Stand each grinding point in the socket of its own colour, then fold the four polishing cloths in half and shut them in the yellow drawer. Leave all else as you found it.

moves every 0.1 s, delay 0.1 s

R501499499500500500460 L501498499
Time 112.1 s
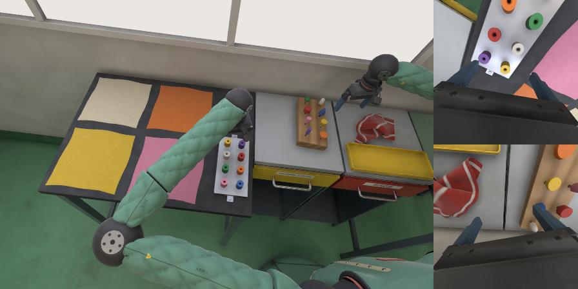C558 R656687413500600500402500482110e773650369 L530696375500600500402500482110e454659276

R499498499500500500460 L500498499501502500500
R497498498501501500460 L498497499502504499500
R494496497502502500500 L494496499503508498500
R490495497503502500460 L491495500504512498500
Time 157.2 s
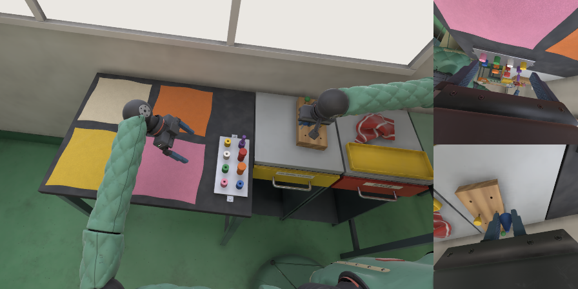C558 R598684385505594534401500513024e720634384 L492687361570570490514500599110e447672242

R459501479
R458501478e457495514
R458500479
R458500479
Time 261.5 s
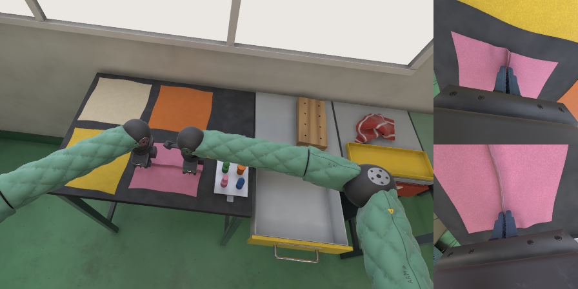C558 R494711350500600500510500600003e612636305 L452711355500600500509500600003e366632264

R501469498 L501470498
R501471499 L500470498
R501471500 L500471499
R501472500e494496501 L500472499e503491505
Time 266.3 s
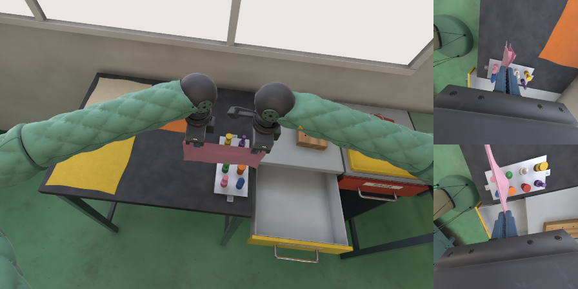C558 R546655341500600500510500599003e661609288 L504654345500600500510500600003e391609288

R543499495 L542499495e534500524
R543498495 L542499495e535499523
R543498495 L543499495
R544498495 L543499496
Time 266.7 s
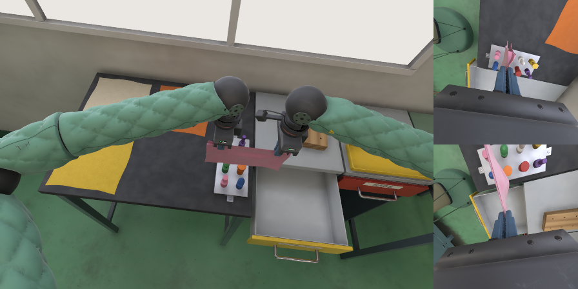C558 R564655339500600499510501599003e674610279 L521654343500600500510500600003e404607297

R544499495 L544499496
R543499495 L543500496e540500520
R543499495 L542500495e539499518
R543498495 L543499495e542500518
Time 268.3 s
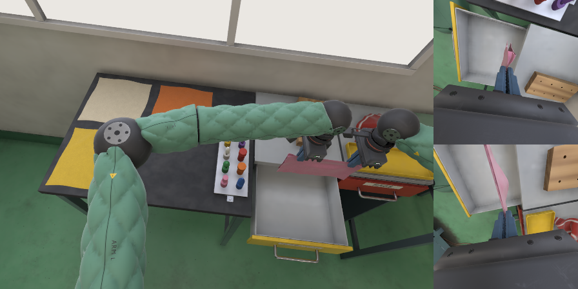C558 R626673340500600499510501600003e708621244 L584672344500600500510500600003e460614316

R500530506 L499532507e508521502
R499531505 L499532506e509522502
R500530505 L500531505e510522502
R501530505 L500531505e510521501
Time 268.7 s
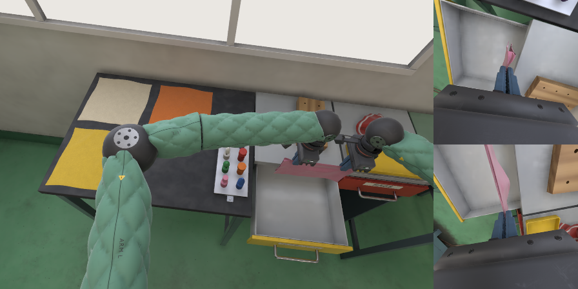C558 R627686342500600499510501599003e707626245 L584686347500600500510500600003e461621317

R501530505 L500531505e509520501
R500532504 L500532506
R499528506 L500529507
R499529505e493513509 L499529505
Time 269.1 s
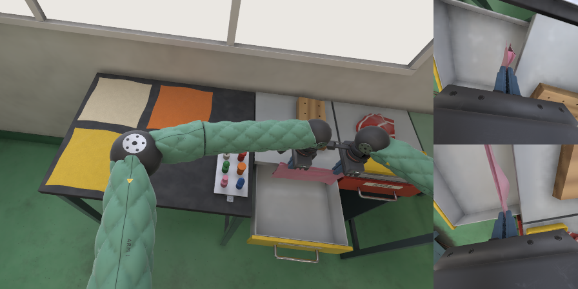C558 R627700345500600499510501599003e706632247 L585699350500600500510500600003e463628317

R499523504e493510509 L499523504
R499514502 L499514502
R499506500 L498507500
hold
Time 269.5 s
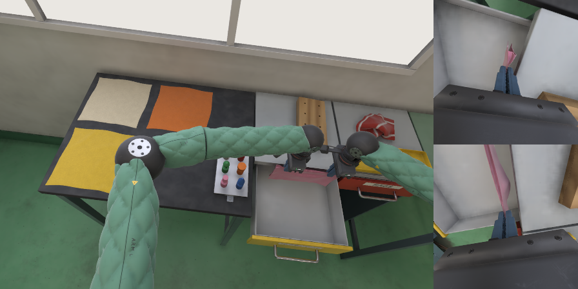C558 R627708346500600499510501599003e705634248 L585707351500600500510500600003e464632317

L499498500
hold
hold
hold
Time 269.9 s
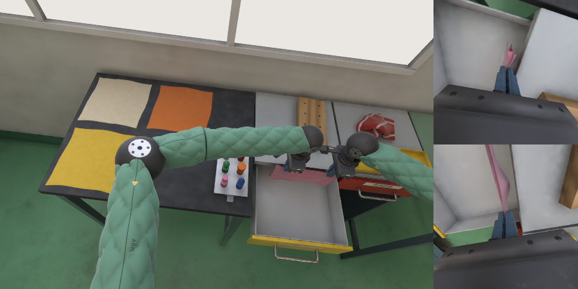C558 R627707346500600499510501599003e705634248 L585707351500600500510500600003e464632317

R498499500 L498498499
L497498499
hold
R499498499
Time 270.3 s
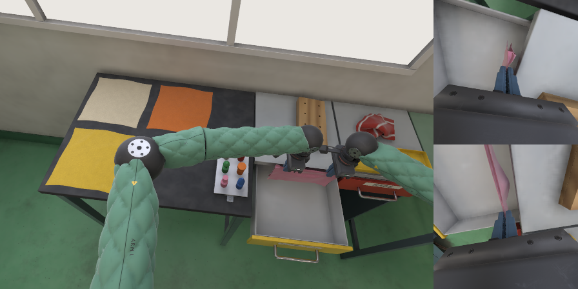C558 R627708347500600499510501599003e705634249 L585707351500600500510500600003e463632317

hold
R499498499
hold
R499499499 L499500499
R499502500501500500500 L499503499
R499506500 L499507499501500500500
R499511500502500500500 L499511500502500500500
R499514501503500500500 L499514500
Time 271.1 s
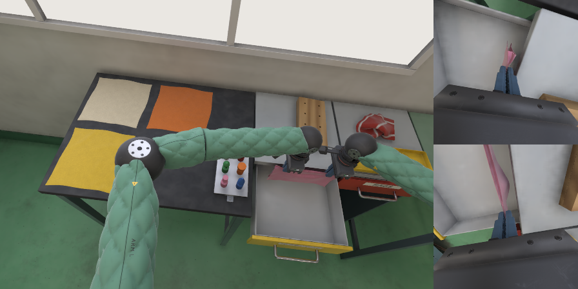C558 R627710347500600500510500600003e705636248 L584709351500600501510499600003e464634317

R499515501503500500500 L499515500502500500500
R499514498503500499500 L499515499503500500500
R498512495504500499500 L499513495504500499500
R498511492505500500500 L498512492504500499500e504506500
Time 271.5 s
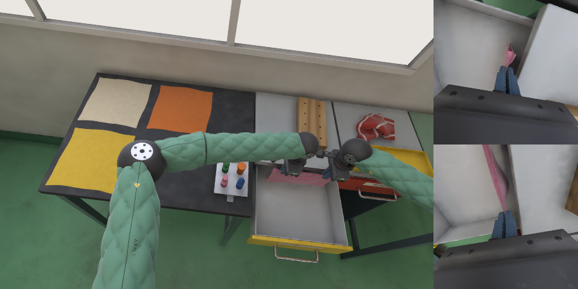C558 R627717347501600504510496599003e705638247 L585716351500600504510496599003e464637317

R498510490506500500500 L498511490505500499500e503504500
R498510489506500499500 L498510489506500499500e503506500
R498510488506500499500e502504495 L498510488506500499500e502509500
R498510488505500499500 L497510488505500499500
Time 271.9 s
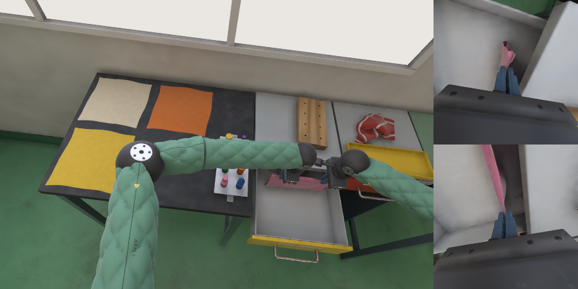C558 R626722343501599512510487599003e708640243 L584722347501599512510488599003e462637317

R497509488505500500500 L498510488505500499500
R497510488505500500500 L498510488505500500500
R499509488505500499500 L498510487505500500500
R498509487504500499500 L498510487505500500500
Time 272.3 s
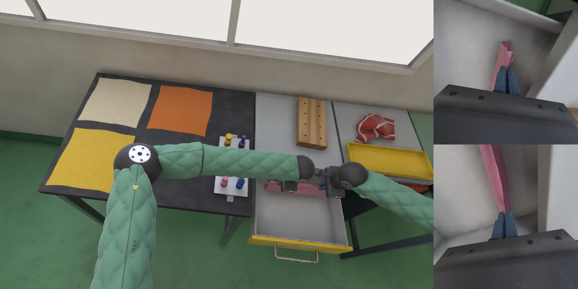C558 R626726339502598520510480598003e710642239 L584726343502598519510481598003e461639316

R497509487504500500500 L498510487504500499500
R497510488505500500500 L498509488504500499500
R498510488505500499500 L497510487505500499500
R498510488505500499500 L498509487505500500500
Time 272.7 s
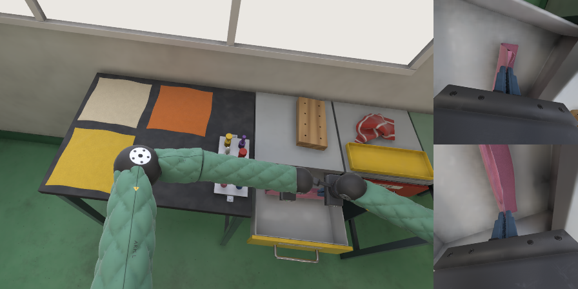C558 R625731334502597526510474596003e712644235 L583731338503597525509475596003e460642316

R498509488505500499500 L498509487505500500500
R498509488505500500500 L498509488505500499500
R498510487505500500500 L498511488505500499500e504508499
R498510487504500499500 L498510488505500499500e506508499
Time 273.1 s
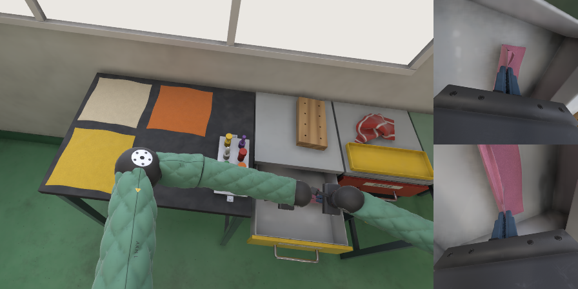C558 R625736329503594533510467594003e714647230 L583735333503595532509468594003e461644316

R497509487504500499500 L498509487504500500500e506506500
R498509487504500499500 L497510486504500500500e505511499
R498508487504500500500 L498509487504500500500e505510499
R498507488503500500500 L498508488503500499500
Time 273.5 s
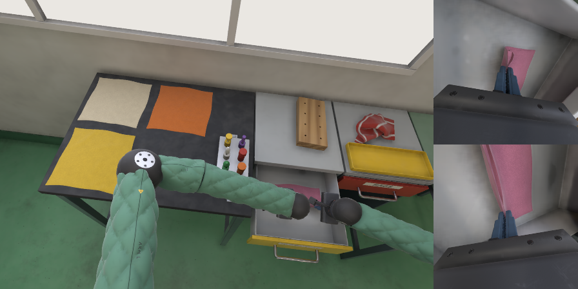C558 R624740324504592538509462592003e715649227 L582740328504593538509462592003e462646315

R498507490502500500500 L498506491502500500500
R498503495 L498503495502500500500
R499500498 L499500497501500500500
hold
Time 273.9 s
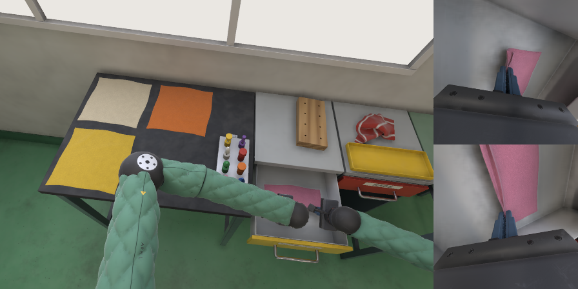C558 R624743321504591540509459591003e716650226 L582743325504591541509459591003e462648315

hold
hold
R499498499501500499517 L499498500500500500517
hold
R499499499500500500500 L499499499
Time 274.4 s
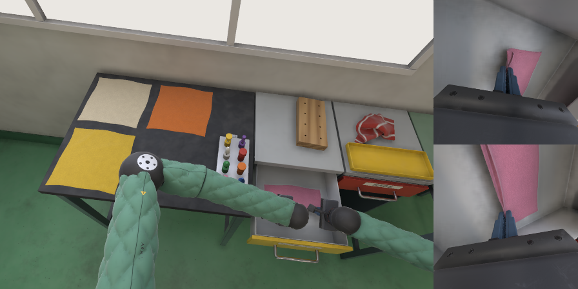C558 R624743321504591541509459591009e716650226 L582743325504591540509459591005e462648315

R499499499
hold
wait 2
R499497498 L499497498
R499495497499500500500 L499495497499500500500
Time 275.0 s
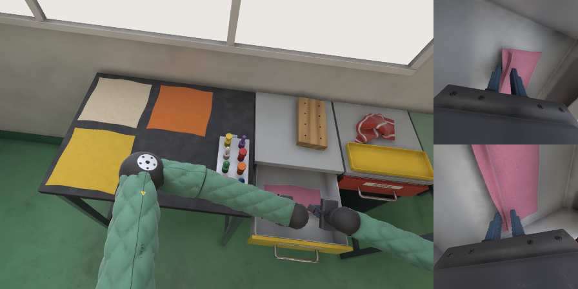C558 R624743321504591541509459591020e716650225 L582743325504591540509459591020e462648315

R499492495497500500500 L499492495497500500500
R499490494496500500500 L498490494496500500500
R498487494495500501500 L498487494495500500500
R498484494493500501500 L499485494493500501500
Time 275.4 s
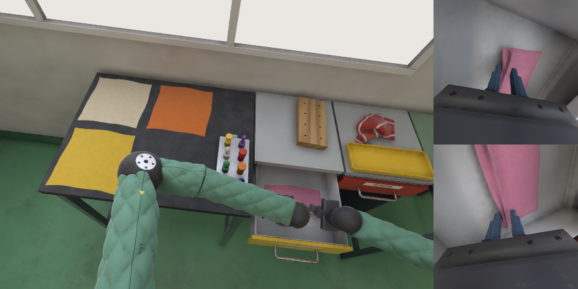C558 R624740319504593537509463592020e716648225 L582740323504593536509463593020e461646315

R499480495491500501500 L500480494491500501500
R499477496490500501500e498486510 L499477495490500501500
R499473498490500501500e497487511 L499474497490500501500e498490501
R499471499490500500500e497489511 L499473499491500501500e500488501
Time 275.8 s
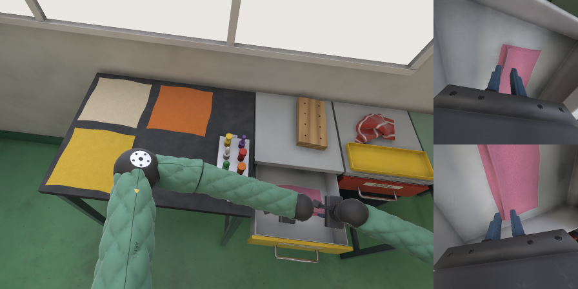C558 R624732317502597525510475596020e716643227 L582732321502597524509475596020e459642316

R499469501491500501500e496490510 L499469502491500501500e500487502
R499469503492500501500e496490511 L499468504492500501500
R500468503493500501500e496491510 L499468504493500501500
R500469503493500500500e496490511 L500469503493500500500
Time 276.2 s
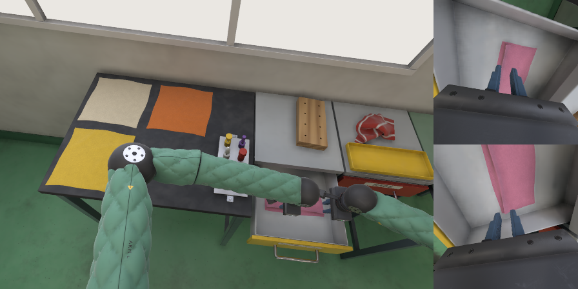C558 R624720318501599513510487599020e716638230 L582720322501599513510487599020e458635316

R500474502494500500500 L500475502494500500500
R499482501496500500500 L499483501496500500500
R499491500 L499491500
R499496500
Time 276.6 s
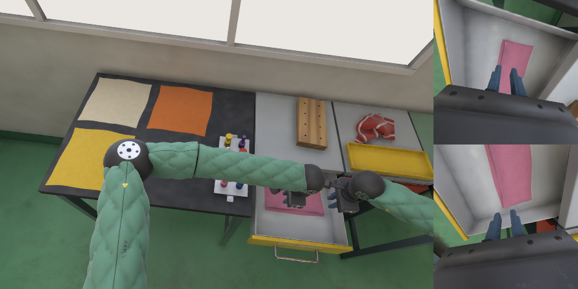C558 R624711319500600506510494599020e715635231 L582711324501600505510495599020e457633316

L500498499
hold
R499497499500500500518 L499497500500500500518
R498490500 L498490500
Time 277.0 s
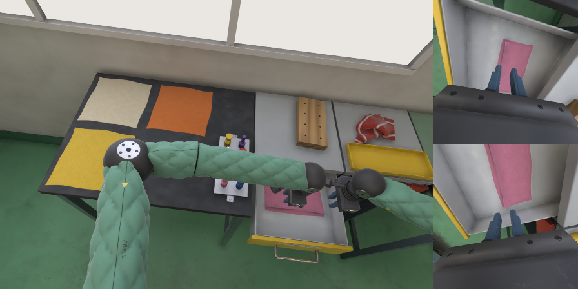C558 R624711320500600506510494599020e715635232 L582711324501600505510495599020e457633316

R498480501499500500500 L498480501499500500500
R497466502498500500500 L498466502498500501500
R497456502497499500500 L497456503497500501500e502480501
R493452503497499500500e493484514 L493452503
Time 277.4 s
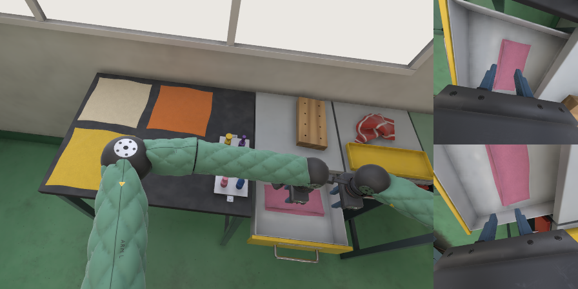C558 R624704320500600504510496599038e715633232 L581704324500600504510496599038e456630316

R487455504497500500500 L487455504498500500500
R474463506 L475463506
R463472507 L464472508
R456476508 L457476508
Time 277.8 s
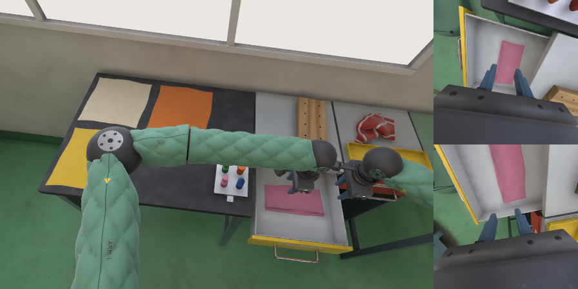C558 R616685323500600500510500600038e710626241 L574685327500600501510499600038e446619315

R454478508e474492539 L454477508e464491491
R453480507 L453480507e461491489
R452482507 L452483507
R452490506 L451489506
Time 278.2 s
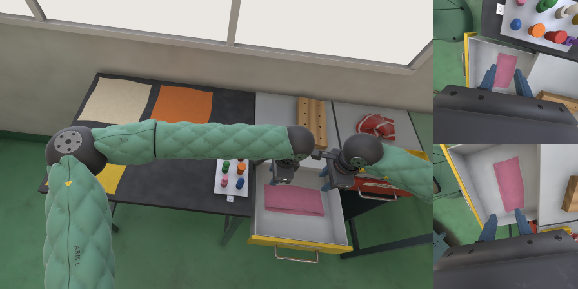C558 R597676326500600500510500600038e700622256 L556676330500600501510499600038e429615309

R449495506 L450494507
R448498506e463500539 L449498506e460504483
R449498506 L449499506e460502481
R449498505 L448498505e462503480
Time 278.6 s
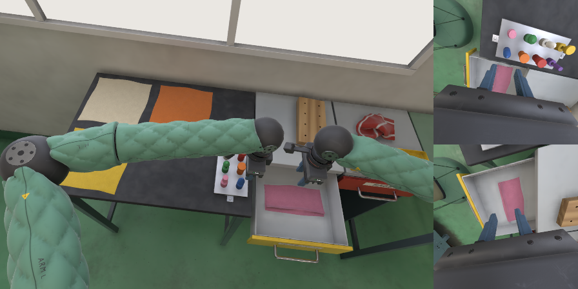C558 R580675329500600500510500600038e690621267 L538675333500600501510499600038e415615304

R449498505 L450498505e462506479
R449498505 L450498505e464505478
R449499506 L449499506e466504477
R451499506 L450499506
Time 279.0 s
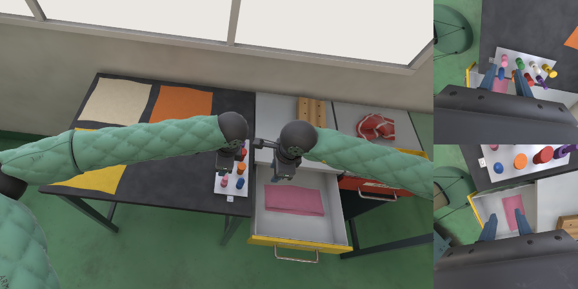C558 R555675331500600500510500600038e669620283 L514674336500600501510499600038e393616291

R451499506 L450498506
R450499505 L451498505
R450498505 L451498505e472504475
R451498505 L451498505e474503475
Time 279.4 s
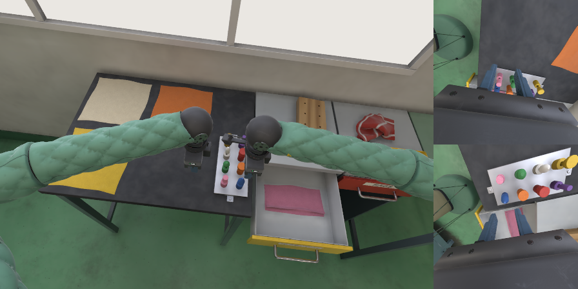C558 R534675334500600500510500600038e651620294 L492674339500600501510499600038e378617278

R452498505 L452498505e477503476
R451499505 L451498506
R450499505 L450498506
R450498505 L450497506
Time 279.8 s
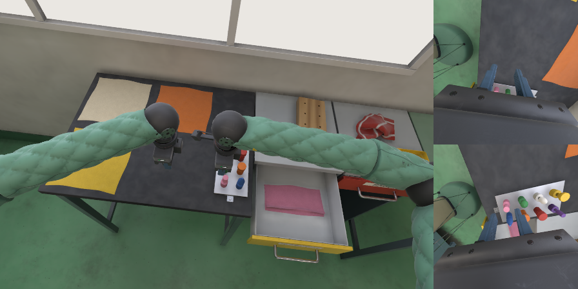C558 R513675337500600500510500600038e632620301 L471674341500600501510499600038e367618266

R451498505 L451498505e483502477
R451498505e447502511 L451498506
R451499505e446501509 L451498506
R451498506e445501507 L451497506
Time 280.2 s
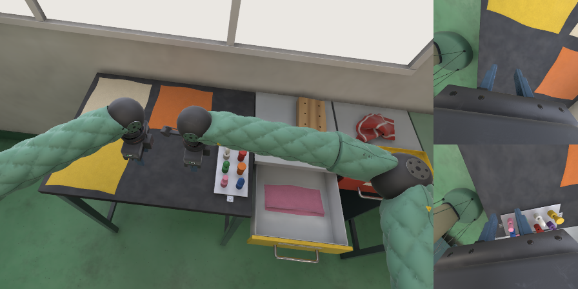C558 R492675339501600500510500600038e611619305 L450674344500600501510499600038e359618254

R451500505 L451499505
R452500505 L452500505
R452504505 L452504505
R454510505 L454510505
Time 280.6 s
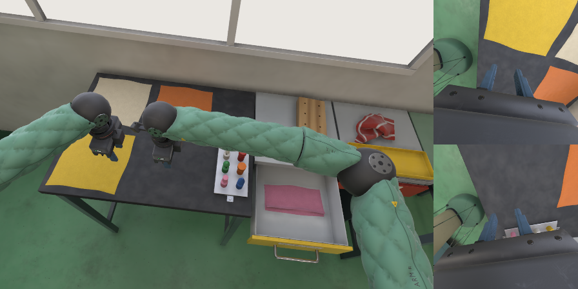C558 R471675342501600500510500600038e591620306 L430675346500600500510500600038e353621244

R458515504 L458514504
R468514502 L468513502
R479510501 L479508501500500501500
R492504500 L491503500
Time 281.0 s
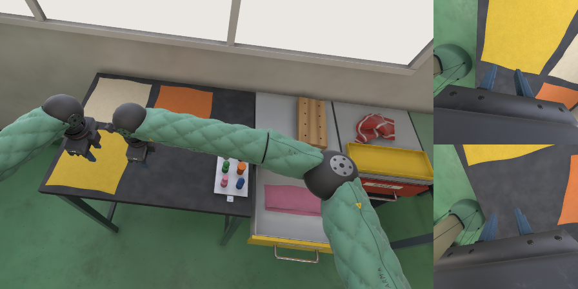C558 R455681344501600500510500600038e576623305 L413681348500600500510500600038e350623238

L498500499
hold
hold
hold
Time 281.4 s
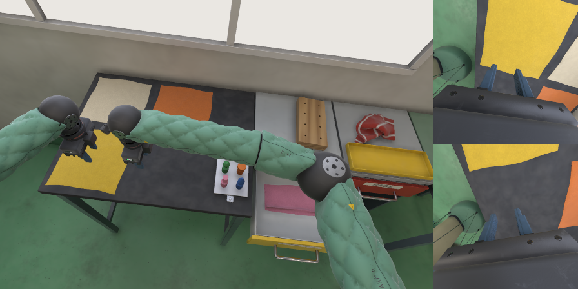C558 R454682344500600500510500600038e575624305 L412681348499600500510500600038e350623237

hold
L502498499
R502498499
hold
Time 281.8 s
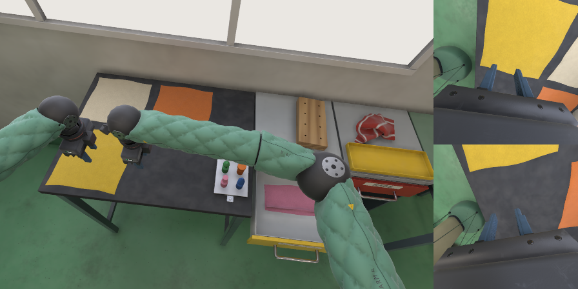C558 R453682344500600500510500600038e575624305 L412682348500600500510500600038e350623238

hold
hold
hold
B501502500
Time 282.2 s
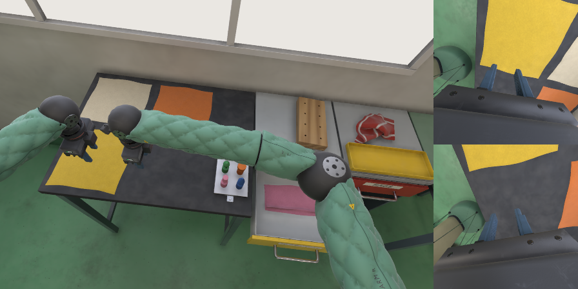C558 R454682344500600500510500600038e575624305 L412682348499600500510500600038e350623238

B503508499
B505516499
R499500500 B507524499
B510531499
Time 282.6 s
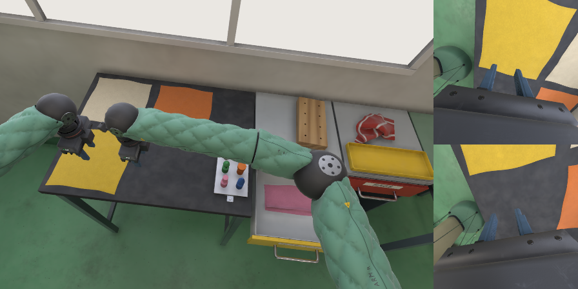C558 R449682346500600500510500600038e569624307 L407681351499600500510500599038e344623240

B512536498
B512538498
B512538498
B512536499
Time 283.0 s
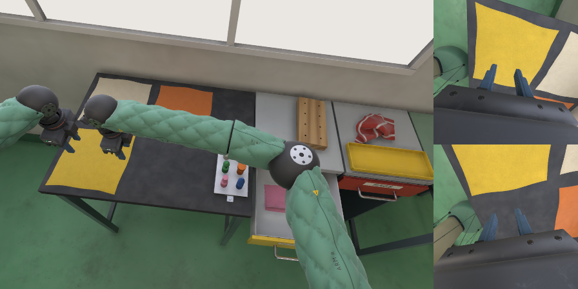C558 R434683353500600500511500599038e556624313 L392682358500600500511500599038e330623248

B511533499
B508526499
B506518499
B503508500
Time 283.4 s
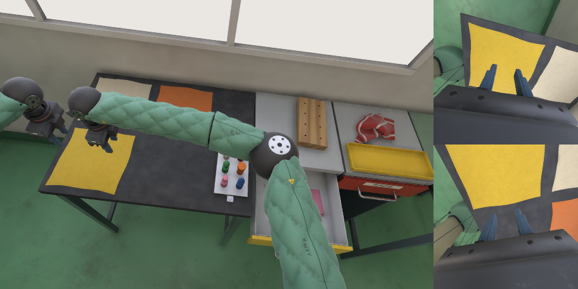C558 R425683358500600500511500599038e548624317 L383682363500600500511500599038e321623252

hold
hold
hold
hold
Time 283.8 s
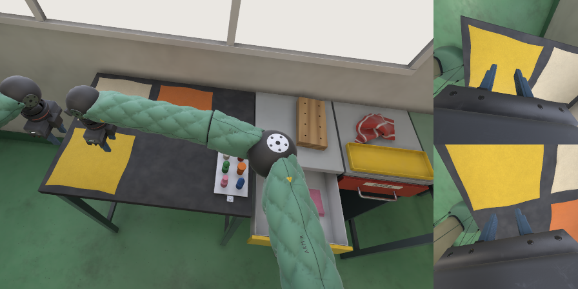C558 R425682358500600501511499599038e546623318 L383681363499600501511500599038e319623253

hold
R499505500 L499505500
R501509499 L500510499
R501518497 L500518498
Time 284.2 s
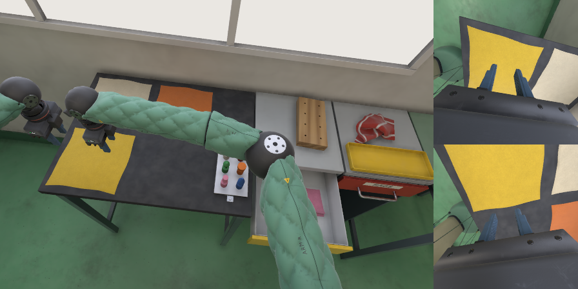C558 R424685359500600500511500599038e545625318 L382684363500600500511500599038e319624253

R500525497 L499525498
R498530497 L498530499
R498530498 L497531499500499500500
R497530497500499500500 L498530499500499499500
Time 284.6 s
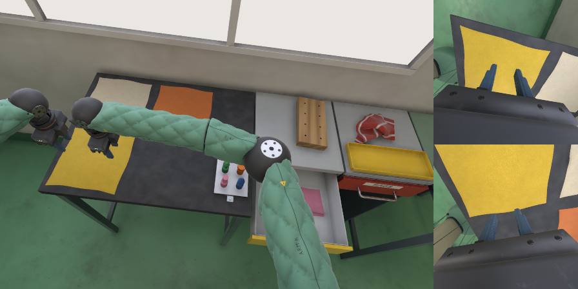C558 R423696358500600500511500599038e544631318 L381696363499600500511500599038e319627253

R498529497 L498530498
R499525497 L499526498e504504509
R500520498 L499521498e504503508
R501515498 L501515499
